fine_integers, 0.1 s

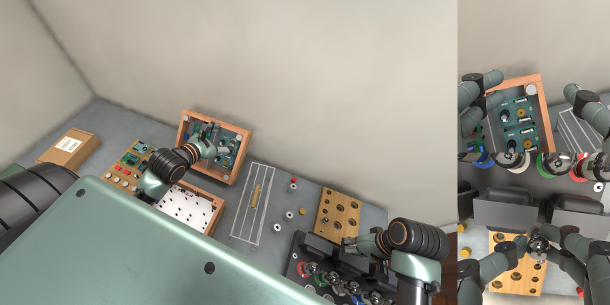R 352 -287 1021, 0 1 -100, -19 98 1, 9, tips 0 -12 144, 12 14 146, -12 14 146. L 472 219 1192, 90 -20 -38, -25 -96 -10, 59, tips 0 39 146, 12 -37 147, -12 -37 147. Base. Camera 116 31 1681, 51 24 -83, 43 -90 0
35190,-28687,102104,-2970,31237,117,883,0,-1217,14382,1151,1365,14568,-1152,1386,14558,47159,21935,119249,25266,-4107,17183,5918,0,3879,14551,1151,-3749,14685,-1152,-3749,14685,0,0,0

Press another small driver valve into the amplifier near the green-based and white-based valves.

29350,-29778,102699,-3086,31257,243,0,0,2300,11921,1151,-1601,12952,-1151,-1581,12942,47141,21914,119264,25282,-4104,17174,5949,0,3882,14622,1151,-3783,14689,-1152,-3784,14689,14,4,0
